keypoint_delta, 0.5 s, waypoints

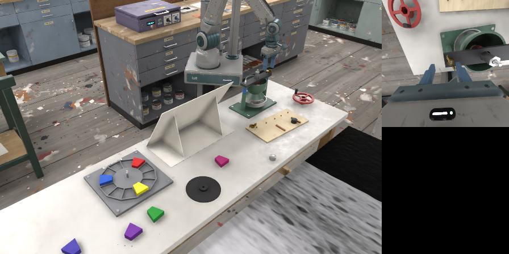R 430 745 1626, 1 100 1, -78 1 -62, 52. Base. Camera 952, 0 58 82, 100 0 0

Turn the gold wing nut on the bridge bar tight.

R520500525483500515514500486
